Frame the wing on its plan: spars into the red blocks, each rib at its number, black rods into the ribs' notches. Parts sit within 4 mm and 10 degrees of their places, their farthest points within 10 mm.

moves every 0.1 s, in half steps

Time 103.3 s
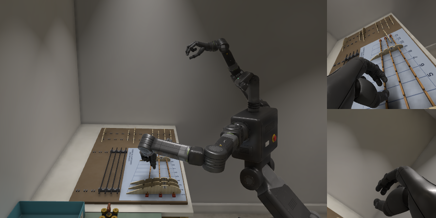C518 R543554697430571487431429486014t515532625i523562625m507561625r490540566l478540559e634594741 L496678580517598514524509403014t515468624i524438626m506439626r490460566l478461559e562637522

L461480638500458500500
L461480640500458500500
L461482640500458500500
L463484642502456500500
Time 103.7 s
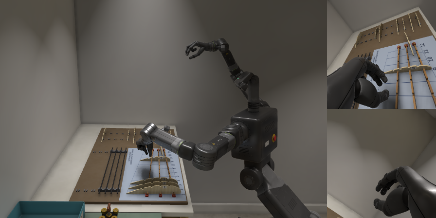C518 R543554697430571487431429486014t515532625i523562625m507561625r490540566l478540559e634594741 L489675603514598517546508412014t515468624i524439626m506439626r490459566l478461560e551638528

L461488640502456500500
L461492640500456500500
L461494642500456500500e413520591
L461496642500456500500e415518603
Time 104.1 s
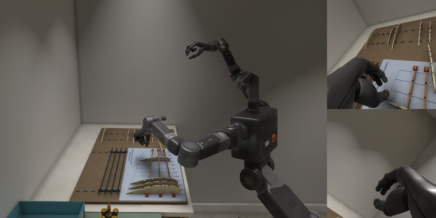C518 R543554697430571487431429486014t515532625i523562625m507561625r490540566l478540559e634594741 L481674629510597520569508428014t515468624i524439626m506439626r490459566l478461560e536642542

L463500640500458500500e421512613
L463504640500458500500e427512625
L461508640500456502500e435508637
L461510638500456502500
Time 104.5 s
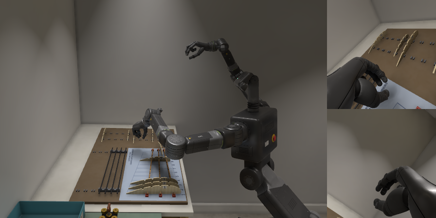C518 R543554697431571487431429487014t515532625i523562625m507561625r490540566l478540559e634594741 L473674659505597523588507452014t515468624i524439626m506439626r490459566l478461560e522644564

L461514640500456502500
L461516640500456500500
L461520638498456500500
L463520638498456500500e506494680
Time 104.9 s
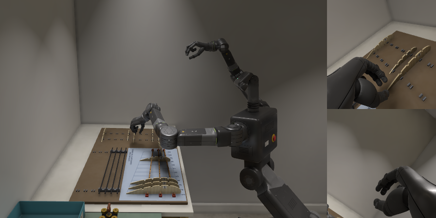C518 R543554697431571487431429486014t515532625i523562625m507561625r490540566l478540559e634594741 L465678686499597524597506478014t515468624i524439626m506439626r490459566l478461560e516646595

L465518630498460502500e524488680
L467516616500464502500
L475518592500470502500
L485526556500480502500
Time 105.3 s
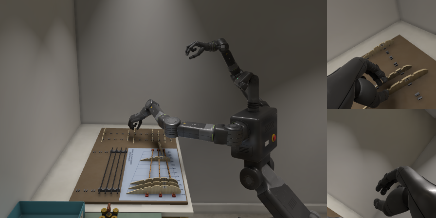C518 R543554697430571487431429486014t515532625i523562625m507561625r490540566l478540559e634594741 L459681709494597523600506501014t515468624i524439626m506439626r490459566l478461560e522644626

L492526526498488502500
L496518504
hold
hold
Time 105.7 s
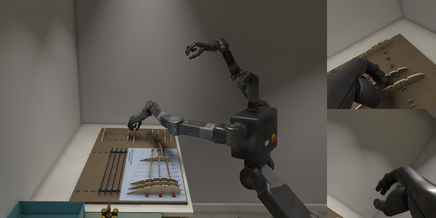C518 R543554697430571487431429486014t515532625i523562625m507561625r490540566l478540559e634594741 L457685712492597522600507507014t515468624i524439626m506439626r490459566l478461560e525645633

hold
hold
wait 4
L500508498
L500518496
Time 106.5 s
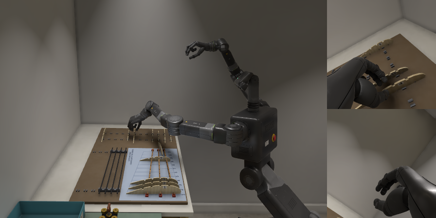C518 R543554697430571487431429487014t515532625i523562625m507561625r490540566l478540559e634594741 L457685712492597522600507507014t515468624i524439626m506439626r490459566l478461560e525645633

L500526496
L502524498
L502516500
hold
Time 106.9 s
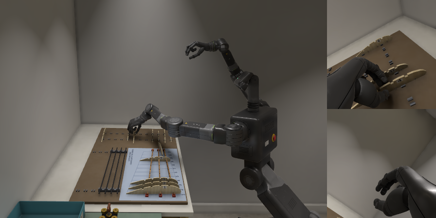C518 R543554697430571487431429487014t515532625i523562625m507561625r490540566l478540559e634594741 L457690712492597522600507507014t515468624i524439626m506439626r490459566l478461560e525648633

hold
hold
Lt500496500i500506500m500506500
hold
Lt500496500i500506499m500506499
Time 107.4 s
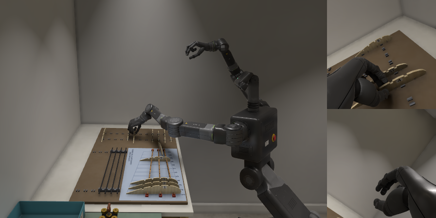C518 R543554697430571487431429486014t515532625i523562625m507561625r490540566l478540559e634594741 L457690712492597522600507507007t515465624i524443626m506443626r490459566l478461560e525648633

Lt500496500i500506499m500506499
Lt500496500i500505500
Lt501500500i500503500m500501500
Lt501493498i499501499m500502499r500500499l501500499
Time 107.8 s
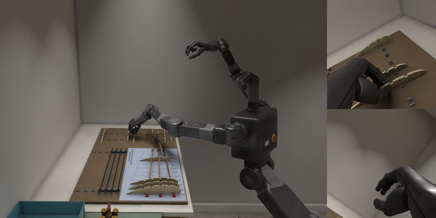C518 R543554697430571487431429486014t515532625i523562625m507561625r490540566l478540559e634594741 L457690712492597522600507507002t515464625i524447626m506447626r490459566l478461560e525647633

L502498498t502486495i498504498m500505497r500500497l501500497
Lt502481493i498506497m499508496
Li498507496m499508495r500500497l501500497
L502492498i498509496m499509495r500500497l501500497
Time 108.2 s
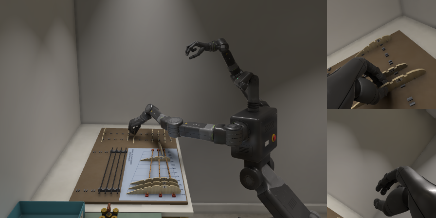C518 R543554697430571487431429487014t515532625i523562625m507561625r490540566l478540559e634594741 L457690712492597522600507507000t515461624i523447625m506447625r490460563l479461557e525648633

L502484498
L502470498r500500497l500500498
L502460498l500500498
L504456500r499500497l500499498
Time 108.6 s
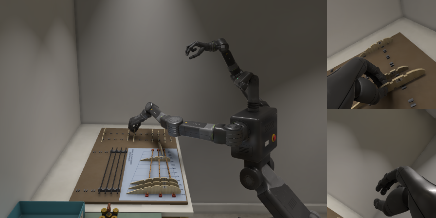C518 R543554697430571487431429487014t515532625i523562625m507561625r490540566l478540559e634594741 L457687712492597522600507507000t515461624i523447625m506448625r491460560l479461554e525646633

L504462500
L504472500
Lr500499498l500499499
L502494498
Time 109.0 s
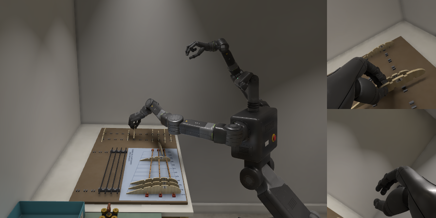C518 R543554697430571487431429486014t515532625i523562625m507561625r490540566l478540559e634594741 L457681712492597522600507507000t515461624i523447625m506448625r490460558l479460552e525643633

hold
Lt501483494r500498499l500499499
L502496496
L506494480502506500500
L512490460502512500500e469502432
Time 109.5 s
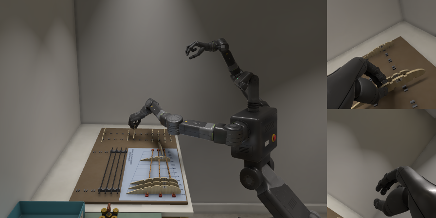C518 R543554697430571487431429487014t515532625i523562625m507561625r490540566l478540559e634594741 L457681710492597522600507504000t515461624i523447625m506447625r490457556l478458551e524643632

L519484426500522500500
L527476400500530500500
L533472378500538498500
L537468370500542498500
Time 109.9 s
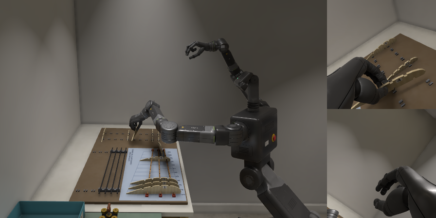C518 R543554697430571487431429486014t515532625i523562625m507561625r490540566l478540559e634594741 L462677692497597524599507485000t515461624i523447625m506447625r490457556l478458550e516645607

L539466366500544498500e498498334
L541468366500546500500e512492342
L541472366500546498500
L541474366500546498500
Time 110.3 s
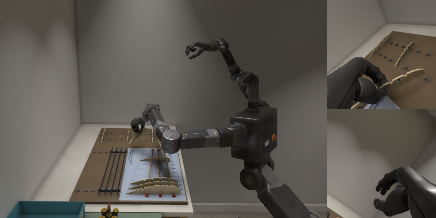C518 R543554697430571487431429486014t515532625i523562625m507561625r490540566l478540559e634594741 L470672666504597523590507458000t515461624i523447625m506447625r490457556l478458550e518644576

L541480364500546498500
L543484364500546500500
L543490362500548500500
L543494364500548500500
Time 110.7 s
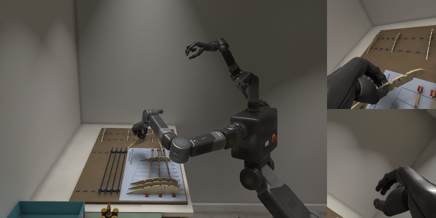C518 R543554697431571487431429486014t515532625i523562625m507561625r490540566l478540559e634594741 L478670641510597521574507433000t515461624i523447625m506447625r490457556l478458550e529643551

L543500366500546498500
L543506366500546498500
L543512368500546500500
L543516366500548500500
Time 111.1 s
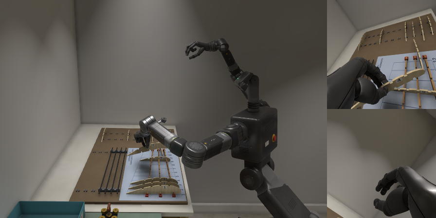C518 R543554697431571487431429486014t515532625i523562625m507561625r490540566l478540559e634594741 L486672615516597517551506414000t515461624i523447625m506447625r490457556l478458550e542640535

L545522366500546500500
L545524368500546500500e554490459
L545526368500546500500e548494468
L543524376500544500500
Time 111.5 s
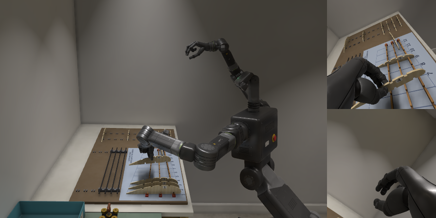C518 R543554697430571487431429486014t515532625i523562625m507561625r490540566l478540559e634594741 L494677590520597512524507403000t515461624i523447625m506447625r490457556l478458550e554638526

L539524390500538498500
L533524410498532498500
L521524444498522500500
L512524470498512500500
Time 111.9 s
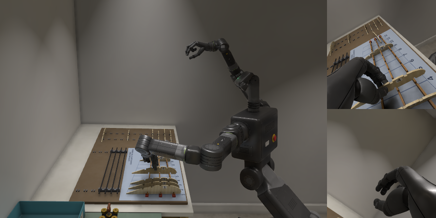C518 R543554697430571487431429486014t515532625i523562625m507561625r490540566l478540559e634594741 L499681575522597507507506400000t515461624i523447625m506447625r490457556l478458550e559636523

L504516492
L502508498
hold
hold
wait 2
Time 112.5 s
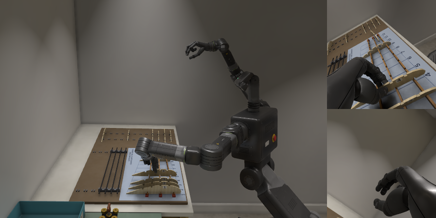C518 R543554697430571487431429486014t515532625i523562625m507561625r490540566l478540559e634594741 L500684574522597507505506400000t515461624i523447625m506447625r490457556l478458550e559636523

hold
L500496504
hold
hold
Lt500483493i499508497m499509496
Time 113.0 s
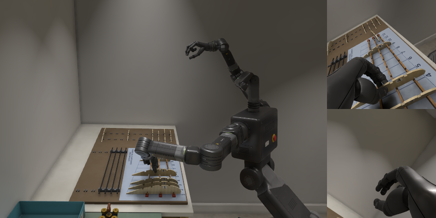C518 R543554697430571487431429486014t515532625i523562625m507561625r490540566l478540559e634594741 L499684574522597507505506400000t515461624i523447625m506447625r490457556l478458550e559636523

hold
hold
L502500502
L504504502
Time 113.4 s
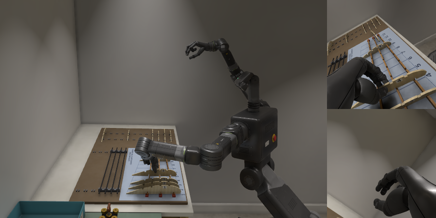C518 R543554697430571487431429486014t515532625i523562625m507561625r490540566l478540559e634594741 L499684575522597507505506400000t514461624i524447625m505447625r490457556l478458550e559636523

L504508502
L504508502
L502508502500500498500
L502508502
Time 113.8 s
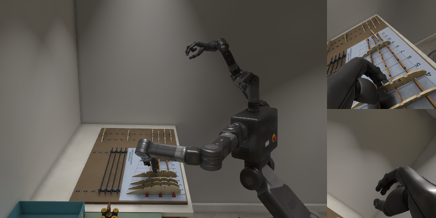C518 R543554697430571487431429486014t515532625i523562625m507561625r490540566l478540559e634594741 L500686575523597507505506400000t514461624i524447625m505447625r490457556l478458550e559636523

L500510500500500496500
L500510500500500496500
L498510500
L498512500500498496500
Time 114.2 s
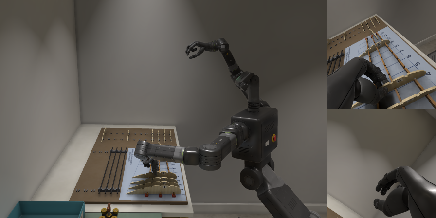C518 R543554697430571487431429486014t515532625i523562625m507561625r490540566l478540559e634594741 L500688575525597507505506400000t515461624i525447625m505447625r490457556l478458550e558637524

L500512500500498500500
L500512500500500502500
L502510502500500504500
L504512502500500506500
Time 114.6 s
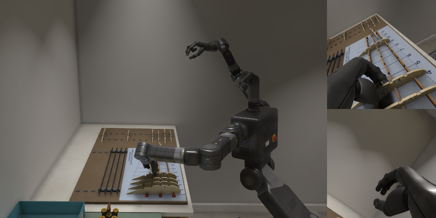C518 R543554697430571487431429486014t515532625i523562625m507561625r490540566l478540559e634594741 L499689575524597508505506400000t515461624i525447625m505447625r490457556l478458550e558637524

L504512502
L504514500
L502498502
hold
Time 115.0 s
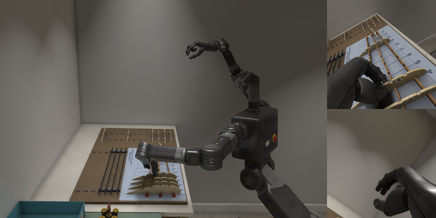C518 R543554697430571487431429486014t515532625i523562625m507561625r490540566l478540559e634594741 L500689575522597508505507400000t515461624i525447625m505447625r490457556l478458550e559636524

hold
hold
hold
hold
L504496500502500502500
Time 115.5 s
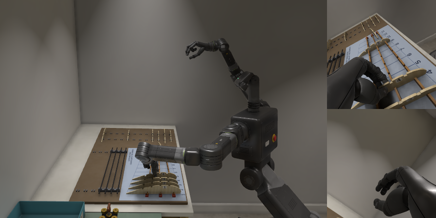C518 R543554697430571487431429486014t515532625i523562625m507561625r490540566l478540559e634594741 L500689575522597508505506400000t515461624i525447625m505447625r490457556l478458550e559636523

L504494498504500502500
L504494498506498500500t501484494i497509497m500510495
L502496500508498500500
hold
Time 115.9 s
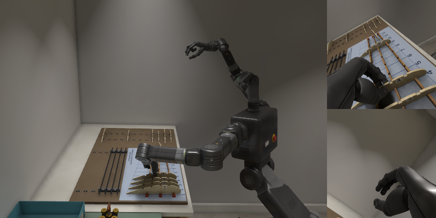C518 R543554697431571487431429486014t515532625i523562625m507561625r490540566l478540559e634594741 L500689575522597511506510401000t514461624i524447625m506447625r490457556l478458550e560636523

hold
hold
hold
L502496500498496500500
L502496498498494500500
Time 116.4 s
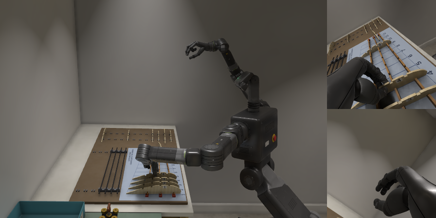C518 R543554697430571487431429486014t515532625i523562625m507561625r490540566l478540559e634594741 L500689575522597512506511401000t514461624i524448625m506447625r490457556l478458550e560636523

hold
L502496500
hold
hold
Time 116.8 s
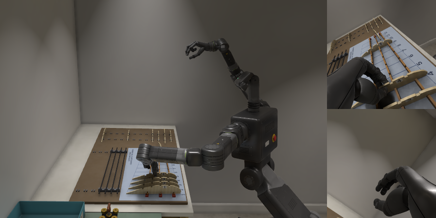C518 R543554697430571487431429486014t515532625i523562625m507561625r490540566l478540559e634594741 L500689574521597512509510401000t514461624i524448625m506447626r490457556l478458550e561636523

L502496502500498500500
L500494502502496500500
hold
hold
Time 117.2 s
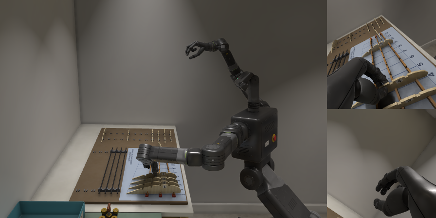C518 R543554697430571487431429486014t515532625i523562625m507561625r490540566l478540559e634594741 L499688575522597513511511401000t514461624i524448625m506447626r490457556l478458550e561636522

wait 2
L500500502498498500500
L500504502
L500508502498498504500
L502508502498498506500
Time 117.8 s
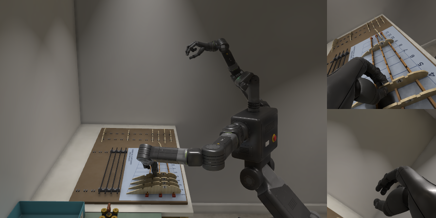C518 R543553697430571487431429486014t515532625i523562625m507561625r490540566l478540559e634594741 L499689575521597513511511401000t515461624i524448625m506447626r490457556l478458550e561636522

L502510500498500506500
L502512500498500506500
L502516500
L504516500
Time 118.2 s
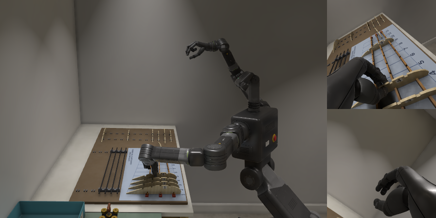C518 R543553697430571487431429486014t515532625i523562625m507561625r490540566l478540559e634594741 L499690575517598512511510401000t515461624i524448625m506447626r490457556l478458550e563636522

L504512500
L502502500
L502500500
hold
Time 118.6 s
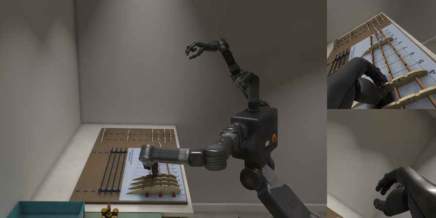C518 R543554697431571487431429486014t515532625i523562625m507561625r490540566l478540559e634594741 L500691575517598512511510401000t515461624i524448625m506447625r490457556l478458550e563636522

hold
L502500500t501490497i498505498m499506497
L502498500t500498500i500501500m500501500
Lt500501500i500499500m500499500
L502496500t500501500i500499500m500499500
Lt500502499i500498499m500498499
Lt500502500i500497500m500498500
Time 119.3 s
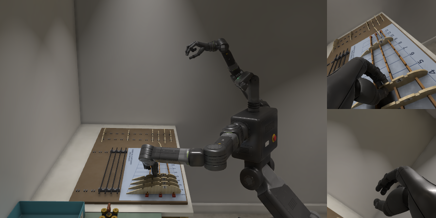C518 R543554697430571487431429486014t515532625i523562625m507561625r490540566l478540559e634594741 L500690575517598512511510401003t514464624i524446625m506445626r490457556l478458550e563635521

L502494502t500505500i500493500m500493500r500501502l500501502
L502492502m500494500r500501504l500502505
L502486502t501502500r500503505l500501504
L502478500r500501506l501501506
